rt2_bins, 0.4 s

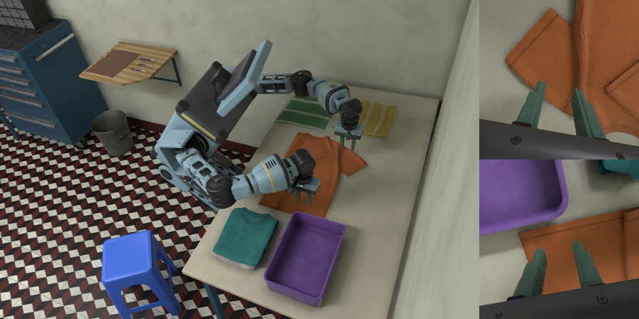R 604 -245 878, 1 -5 -100, -100 1 -1, 34. L 679 109 866, 0 -1 -100, -100 1 0, 34. Base. Camera 952 -1165 2118, -39 59 -70, 89 43 -13

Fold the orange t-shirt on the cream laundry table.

0 141 127 128 128 129 128 175 147 120 127 127 130 128 175 128 128 128
